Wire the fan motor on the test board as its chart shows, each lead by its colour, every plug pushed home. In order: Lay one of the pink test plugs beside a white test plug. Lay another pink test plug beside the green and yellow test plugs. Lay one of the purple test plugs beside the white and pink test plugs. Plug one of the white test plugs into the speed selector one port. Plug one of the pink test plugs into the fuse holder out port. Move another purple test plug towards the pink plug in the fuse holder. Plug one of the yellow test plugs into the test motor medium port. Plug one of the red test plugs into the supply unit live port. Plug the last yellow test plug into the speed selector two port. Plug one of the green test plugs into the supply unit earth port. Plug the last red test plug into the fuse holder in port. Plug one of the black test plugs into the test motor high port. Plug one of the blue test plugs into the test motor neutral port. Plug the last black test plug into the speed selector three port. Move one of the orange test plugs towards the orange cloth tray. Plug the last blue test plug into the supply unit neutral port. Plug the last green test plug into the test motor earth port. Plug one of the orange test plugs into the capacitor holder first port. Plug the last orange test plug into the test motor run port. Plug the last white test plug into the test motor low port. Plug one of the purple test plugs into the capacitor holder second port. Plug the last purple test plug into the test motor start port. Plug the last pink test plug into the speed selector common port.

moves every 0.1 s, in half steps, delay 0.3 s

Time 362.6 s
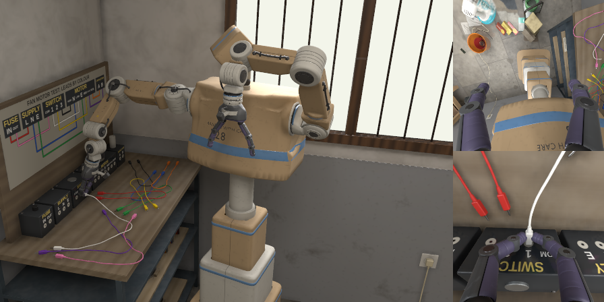C522 R351729678471595506479500402006t500489645i500512646e391619704 L507629575500600500410500543126t500575646i500426647e562561568

R516472498t500484500i500515500
R529452493500498500500i500515500e516486532
R552448484500482500500i500510500
R567454478500464502500
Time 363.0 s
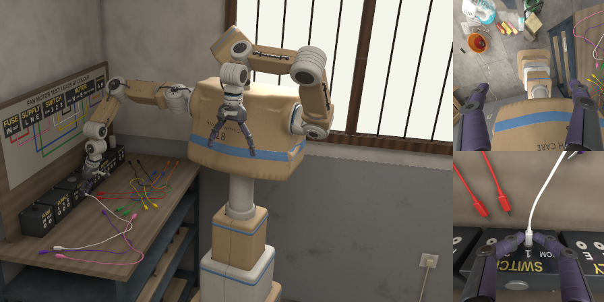C522 R353727678471595507479500402020t500482645i500518646e392618705 L507629575500600500410500543126t500575646i500426647e562561568

R559470479500440502500
R544488483500420502500
R536496488500410502500
R533498490500410502500e527484529
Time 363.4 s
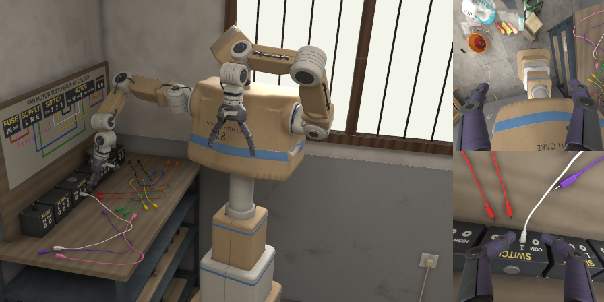C522 R365718673469595498506500400040t500471646i500528646e398614714 L507629575500600500410500543126t500575646i500426647e562561568

R532498488498410502500e521492523
R530498485498410502500
R530498487498408502500
R530500487498410500500
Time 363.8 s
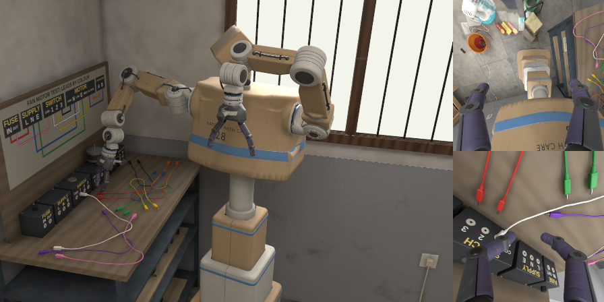C522 R372718670476595479567501426040t500471646i500528646e403610720 L507629575500600500410500543126t500575646i500426647e561561568

R530500487498410500500
R530500485498410500500
R530498483498408500500e479510477
R530498483498408500500
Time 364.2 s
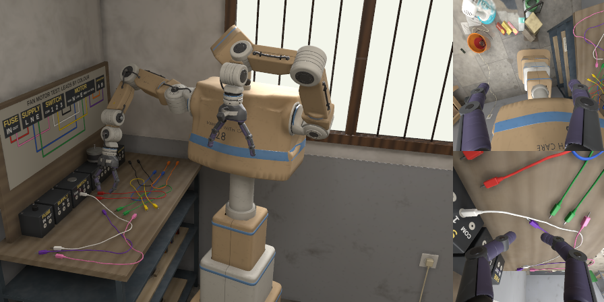C522 R378719666495594467599500486040t500471646i500528646e402608719 L507629575500600500410500543126t500575646i500426647e562561568

R530498483498410500500
R530500481498410498500
R530500481498412498500
R530500481500412498500
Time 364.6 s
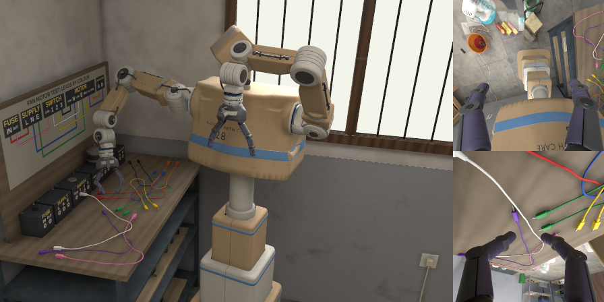C522 R385719663519594470585500553040t500471646i500528646e397611712 L507629575500600500410500543126t500575646i500426647e562561568

R532500482500410498500
R535500478500408498500
R533498480500412498500
R535498480500410498500
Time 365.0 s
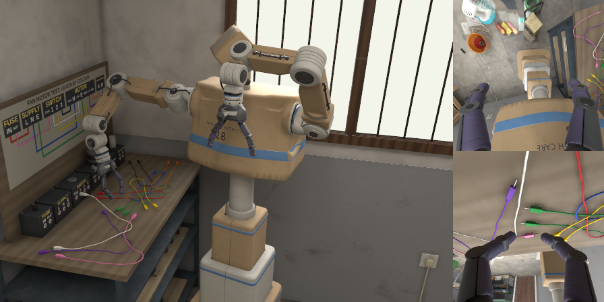C522 R392720659536593488532500595040t500471646i500528646e390617702 L507629575500600500410500543126t500575646i500426647e562561568

R535500478502408498500
R537500478502408498500e484534415
R539500478502410498500e487518410
R539502480502412498500e491508404
